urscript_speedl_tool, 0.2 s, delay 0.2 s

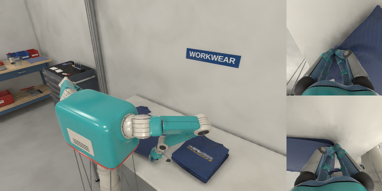R 27 986 866, -31 92 23, -94 -27 -21, 0, tips 0 -2 121, 8 0 128, 0 11 127, -6 0 127. L -413 971 1238, 0 100 1, 8 -1 100, 2, tips 0 8 124, 6 0 127, 0 -7 125, -9 0 124. Base. Camera 1014, -2 48 88, 100 4 0

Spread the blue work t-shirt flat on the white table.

speedl(in_tool([0.012, 0.008, -0.005, 0.00, 0.00, 0.00]), a=5) # right
rq_move(255) # right
set_thumb([0.000, 0.000, 0.000]) # right
set_index([0.000, 0.000, 0.000]) # right
set_middle([0.000, 0.000, 0.000]) # right
set_ring([0.000, 0.000, 0.000]) # right
speedl(in_tool([0.038, -0.034, 0.018, 0.00, 0.00, 0.00]), a=5) # left
rq_move(255) # left
set_thumb([0.000, 0.000, 0.000]) # left
set_index([0.000, 0.000, 0.000]) # left
set_middle([0.000, 0.000, 0.000]) # left
set_ring([0.000, 0.000, 0.000]) # left
set_base([0.000, 0.000, 0.00])
